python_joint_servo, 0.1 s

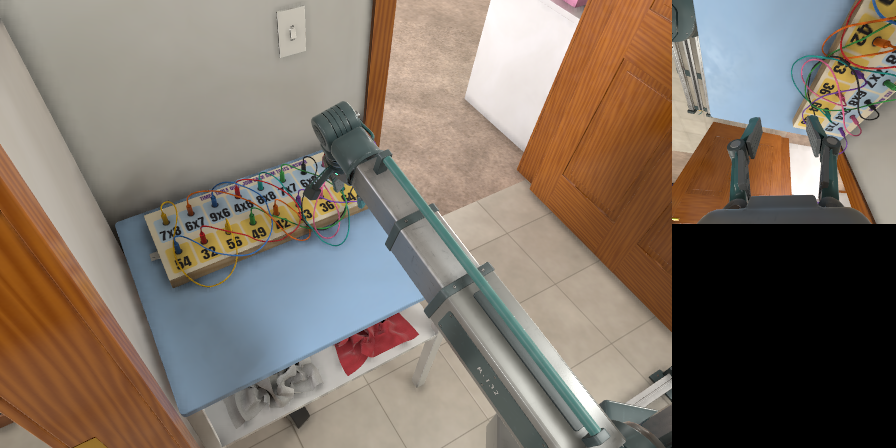R joints 46 101 105 105 -13 -97 72, 482 -518 214, -12 -21 -97, 87 -50 0, 57. Torso joints 574. Base. Camera 378 222 1030, 11 -62 -78, -98 -20 2
arm.servo_j([0.799, 1.769, 0.105, 0.105, -0.232, -1.697, 1.253])
arm.gripper.move(0.057)
torso.move(0.574)
base.move(0.000, 0.000, 0.000)

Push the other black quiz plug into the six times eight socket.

finish()
